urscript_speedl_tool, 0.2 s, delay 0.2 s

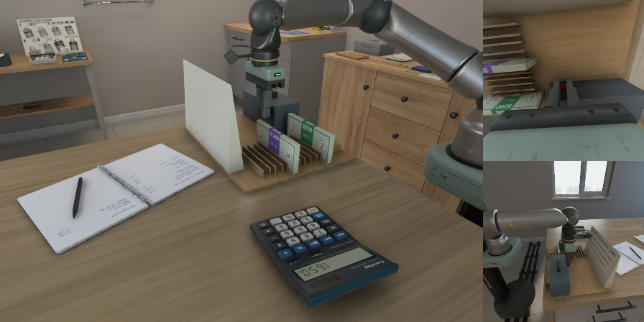R 53 283 767, 0 100 0, -46 0 89, 12. Base. Camera 350, -1 49 87, 100 1 0

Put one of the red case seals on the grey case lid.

speedl(in_tool([0.004, 0.001, 0.045, 0.00, 0.00, 0.00]), a=5)
rq_move(254)
set_base([0.000, 0.000, 0.00])
